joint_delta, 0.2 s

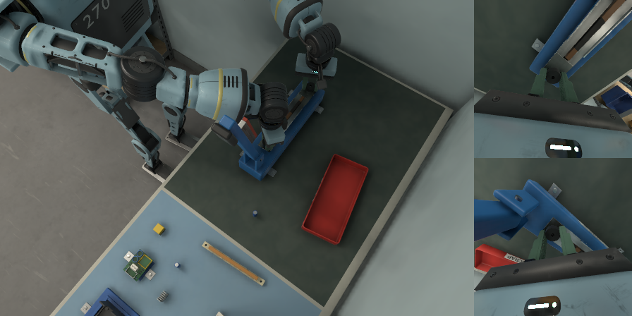R joints 85 -13 -99 18 -91 77 -14, 583 -23 86, 0 -6 -100, -74 67 -4, 26. L joints 73 16 -61 46 -122 87 -44, 600 212 84, 0 0 -100, -93 -36 0, 26. Torso joints 511. Base. Camera 778 -431 1055, -23 30 -92, 84 53 -4

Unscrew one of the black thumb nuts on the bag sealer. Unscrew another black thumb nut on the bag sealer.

R502508498517499500236474 L485492543502459511767474
